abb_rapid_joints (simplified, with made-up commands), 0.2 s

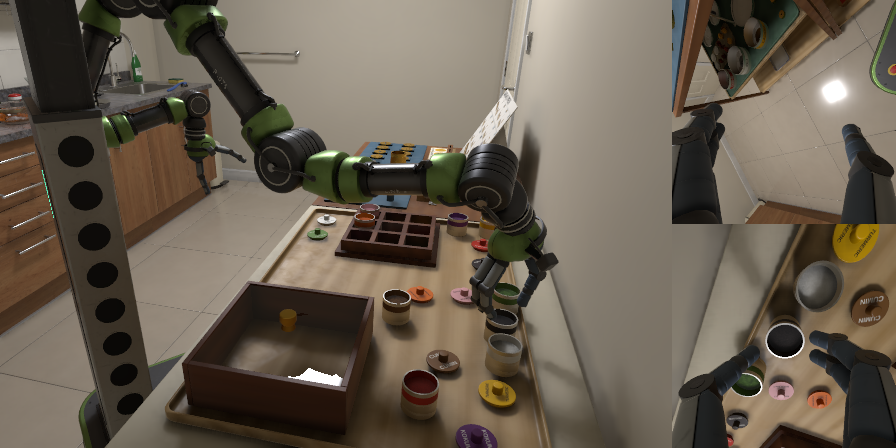R joints 65 35 65 32 -75 127, 396 -775 80, 0 0 -100, -97 23 0, 54, tips 0 -36 145, 12 36 146, -12 36 147. L joints -1 -35 139 0 -109 0, 308 218 56, 57 0 -82, -82 0 -57, 126, tips 0 75 145, 12 -74 147, -12 -74 147. Torso joints 642. Base. Camera -215 -1165 510, 52 76 -40, 82 -57 1
T_ROB_R: MoveAbsJ [65.4,35.0,65.5,31.7,-75.4,126.8], v10, fine, tool0;
T_ROB_R: g_MoveTo 54.4;
T_ROB_R: Set_thumb [0.0,-35.8,145.2];
T_ROB_R: Set_index [11.5,35.7,146.5];
T_ROB_R: Set_middle [-11.5,35.7,146.6];
T_ROB_L: MoveAbsJ [-0.6,-34.7,138.7,0.0,-109.4,0.5], v10, fine, tool0;
T_ROB_L: g_MoveTo 126.1;
T_ROB_L: Set_thumb [0.0,75.2,145.4];
T_ROB_L: Set_index [11.5,-74.1,146.5];
T_ROB_L: Set_middle [-11.5,-74.1,146.5];
Set_torso [642.3];
Set_base [0.0,0.0,0.0];

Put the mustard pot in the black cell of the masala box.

T_ROB_R: MoveAbsJ [65.4,34.9,62.1,32.3,-72.3,124.8], v100, fine, tool0;
T_ROB_R: g_MoveTo 48.5;
T_ROB_R: Set_thumb [0.0,-33.8,145.2];
T_ROB_R: Set_index [11.5,34.7,146.5];
T_ROB_R: Set_middle [-11.5,33.7,146.6];
Set_base [0.0,-0.1,0.0];
